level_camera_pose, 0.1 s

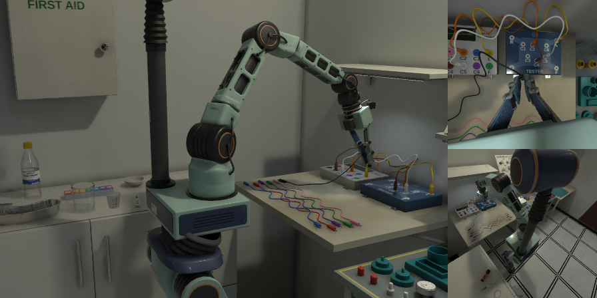R 502 407 1594, 35 94 3, 62 -21 -76, 10. Base. Camera 555, 0 23 97, 100 0 0
R626602648535594503562479424010 B500500500

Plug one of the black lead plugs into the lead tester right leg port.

R628603656544588517549492413000
